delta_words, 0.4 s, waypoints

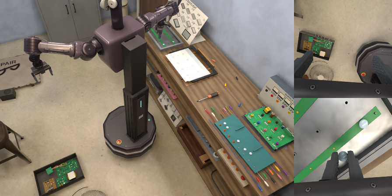R 153 1397 1858, 0 100 0, -21 0 -98, 17. L -759 1326 1236, 0 100 0, 75 0 66, 110. Base. Camera 2223, 2 78 62, 100 -2 0

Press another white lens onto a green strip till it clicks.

R right 3 down 10 away 22 cw 1 close 8 L right 0 B500500500
